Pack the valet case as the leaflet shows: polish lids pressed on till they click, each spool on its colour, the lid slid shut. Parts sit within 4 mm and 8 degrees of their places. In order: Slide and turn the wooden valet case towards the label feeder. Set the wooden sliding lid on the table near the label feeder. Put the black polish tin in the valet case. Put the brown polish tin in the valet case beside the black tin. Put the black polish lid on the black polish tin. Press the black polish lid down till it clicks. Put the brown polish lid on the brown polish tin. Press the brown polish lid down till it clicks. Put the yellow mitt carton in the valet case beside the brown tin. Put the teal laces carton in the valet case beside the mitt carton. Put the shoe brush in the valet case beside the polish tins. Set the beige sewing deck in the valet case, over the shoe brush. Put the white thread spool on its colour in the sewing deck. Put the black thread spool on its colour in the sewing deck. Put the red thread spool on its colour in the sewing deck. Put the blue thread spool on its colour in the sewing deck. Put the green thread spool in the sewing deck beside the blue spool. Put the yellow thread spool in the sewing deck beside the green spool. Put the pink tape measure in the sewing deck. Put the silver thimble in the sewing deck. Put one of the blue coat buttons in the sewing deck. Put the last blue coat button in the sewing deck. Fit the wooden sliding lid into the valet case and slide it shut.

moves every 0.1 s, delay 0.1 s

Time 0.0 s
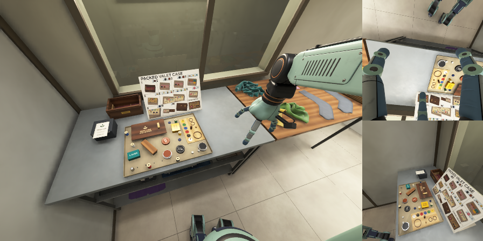C549 R572598326501600501400501508142t500418647i571541647m429541647e554507245

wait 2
B501503500
B501506501
B502509502
B503512502
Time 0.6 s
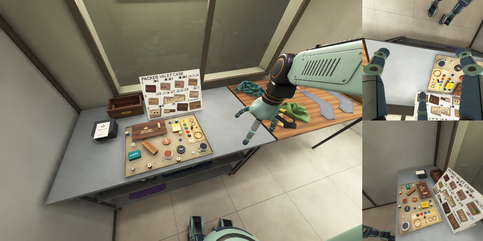C549 R572598326501600501400501508142t500418647i571541647m429541647e555507245

B503515502
B504518502
B504520502
B505522503
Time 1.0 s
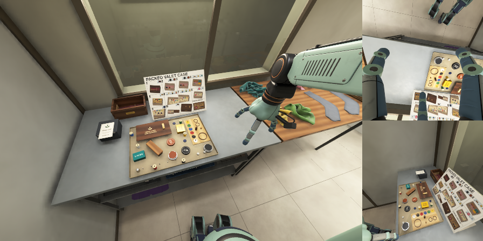C549 R572598326501600501400501508142t500418647i571541647m429541647e555507245

B505525504
B506527504
B506529504
B507532504
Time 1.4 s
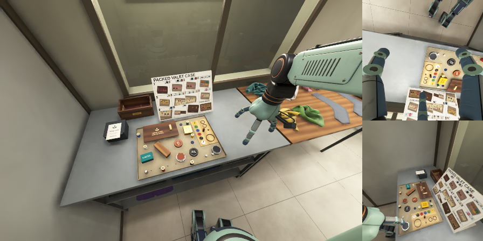C549 R572598326501600501400501508142t500418647i571541647m429541647e556507245

B507533504
B507535505
B508535505
B508536505
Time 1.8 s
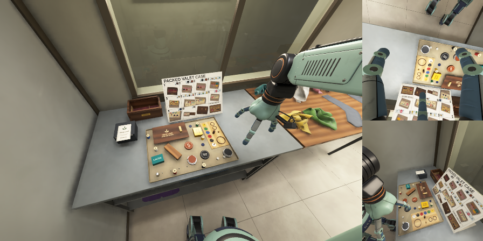C549 R572598326501600501400501508142t500418647i571541647m429541647e556507244

B508538505
B508539505
B508539505
B508539505
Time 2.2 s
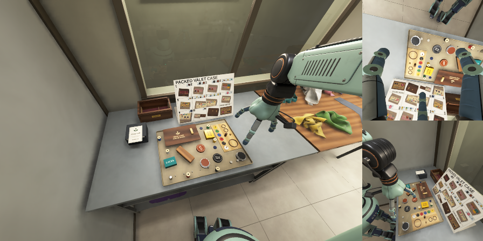C549 R572598326501600501400501508142t500418647i571541647m429541647e557507244

B509539505
B509539506
B508538506
B508537505
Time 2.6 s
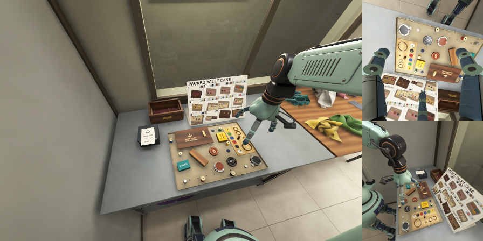C549 R572598325501600500400501508142t500418647i571541647m429541647e557507244

B508536504
B507536505
B507534505
B507532504
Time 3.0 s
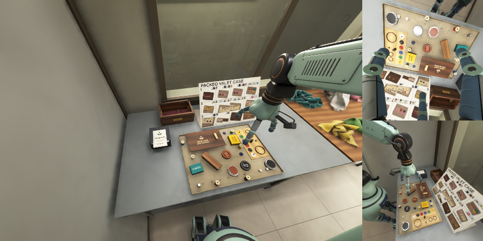C549 R572598325501600500400501508142t500418647i571541647m429541647e556507244

B507531504
B506529504
B506527504
B505525503
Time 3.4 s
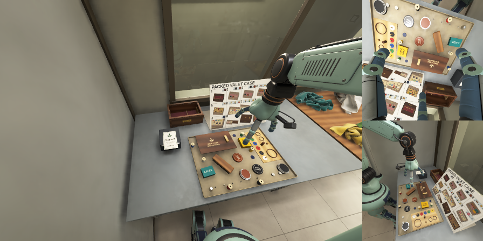C549 R572598325501600500400501509142t500418647i571541647m429541647e556507244

B505522503
B504520503
B504518503
B503514502
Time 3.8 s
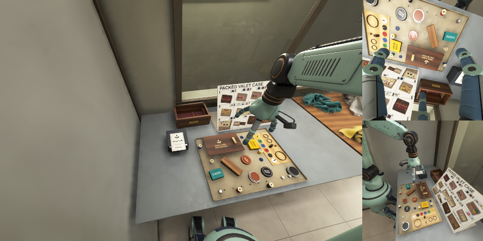C549 R572598325501600500400501508142t500418647i571541647m429541647e555507245

B503511501
B502509501
B501506501
B500503500
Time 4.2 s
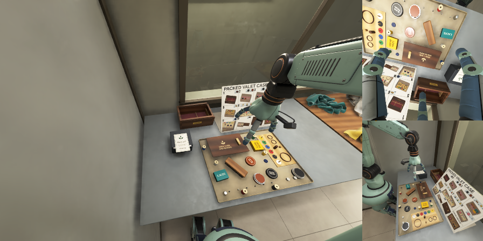C549 R572598325501600500400501508142t500418647i571541647m429541647e555507245

hold
hold
hold
hold
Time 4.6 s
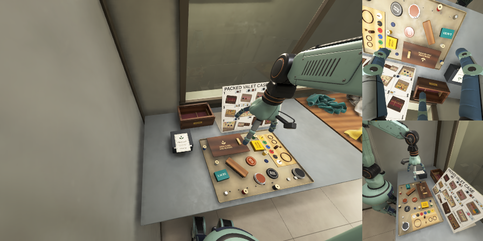C549 R572598326501600501400501508142t500418647i571541647m429541647e554507245

R495494507t500507500i494497500m506497500
R490491515t500512500i490494500m510494500
R482503526500499500500t500511500i490494500m510494500
R476517535t500504501i498499501m502499501
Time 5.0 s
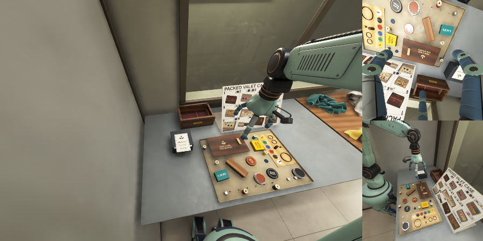C549 R569596330501600501400501508130t500427647i563536647m437536647e554507247

R473523540500498500500t500509502i486492503m514492503
R472524540t500499499i498499499m502499499
R472524540500499501500t500500498i500500498m500500498
R473524540501499501500t500498499i503502499m497502499
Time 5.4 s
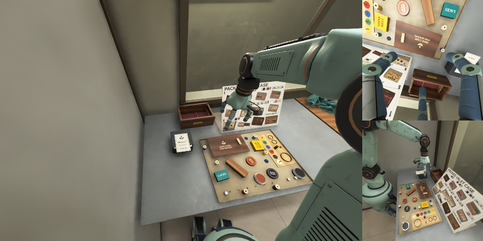C549 R557605347501600500400501506114t500432648i555532648m445532648e554513263

R473524539501498501500t500514501i485491501m515491501
R473524540t500501500i501500499m499500499
R473524540501499500500i503502499m497502499
R472524541501499500500
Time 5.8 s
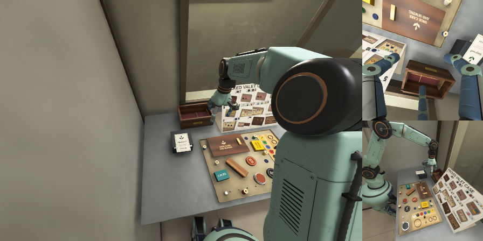C549 R545616365500600499400500504106t500437647i552530648m448530648e551524281

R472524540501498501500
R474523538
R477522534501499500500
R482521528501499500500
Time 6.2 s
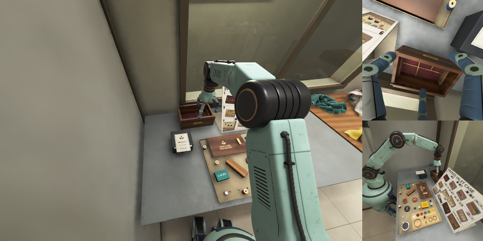C549 R533626381500600499400500502119t500432647i558534647m442534647e545540297

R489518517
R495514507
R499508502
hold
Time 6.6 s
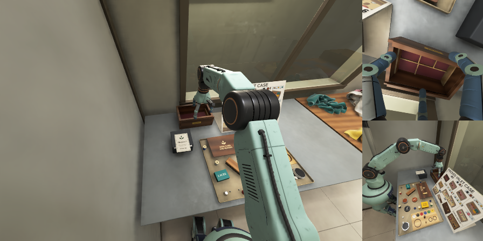C549 R528633388500600500400500501119t500432647i558534647m442534647e542552304

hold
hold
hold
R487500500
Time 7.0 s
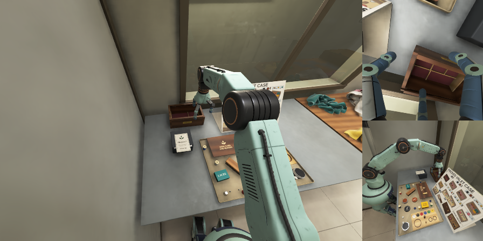C549 R529633388500600500400500501119t500432647i558534647m442534647e542552304

R475501500500501500500
R469502500500502500500
R469501500500502500500
R476501500500502500500
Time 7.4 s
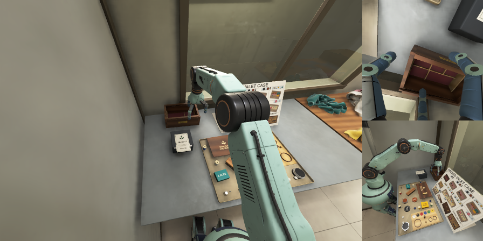C549 R518634388500600500400500503120t500432647i558534647m442534647e538554305

R484500500
R492500500
hold
hold
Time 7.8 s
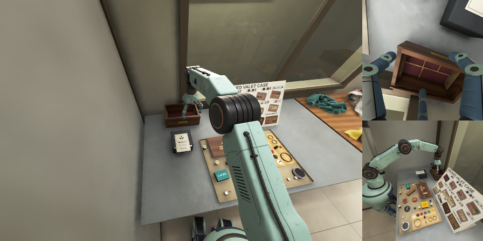C549 R512634388500600500400500505120t500432647i558534647m442534647e534556305

hold
hold
R489503503
R479506505500501500500
R480512505
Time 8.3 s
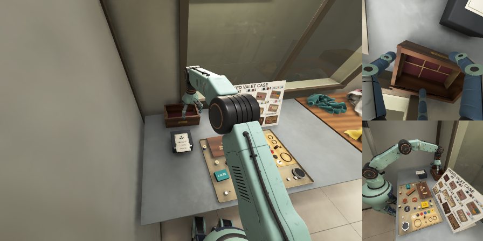C549 R510634388500600500400500505120t500432647i558534647m442534647e533558306

R488517503
R495518501500501500500
R499515500500502501500
R501509500500504501500
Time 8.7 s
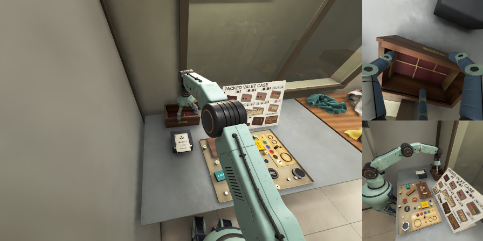C549 R504640390500600500400500506120t500432647i558534647m442534647e529564308

R502503501500506500500
R502501500500507500500
R503500499500506500500
R503499497500505500500
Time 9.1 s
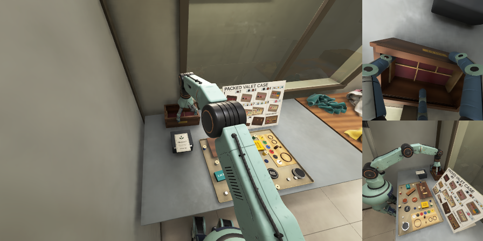C549 R505643390500600500401500514120t500432647i558534647m442534647e530565308

R504500495500506500500
R505500493500509500500
R505499492500510499500
R505500491500511499500t500497500
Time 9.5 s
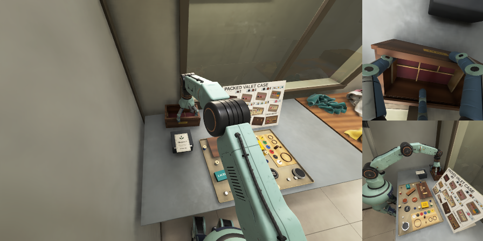C549 R506643388499600500403499524119t500434647i559534647m442534647e531561307

R505500490500512500500
R506499489499513500500t500496499
R505499489499512500500i497500500
R504500490500512500500t500495499i496499501
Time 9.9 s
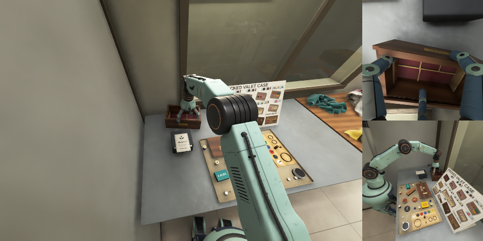C549 R508643384500600500408500539120t500434647i562534646m442534647e532556304

R504500489500513500500t500495499i495499501
R504500489500513500500t500495499i494500501
R503499490500512500500t500495499i493500501
R502499490500511500500i492499501
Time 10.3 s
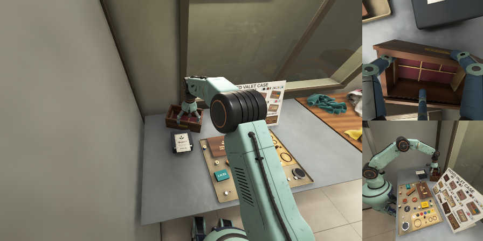C549 R510643380500600500416500554121t500433647i563534646m442534647e533550302

R502499491500511500500i491499501
R501500492500509500500i491499501
R501500494499507500500i491499501
R501500495499506500500t500496499i491499501
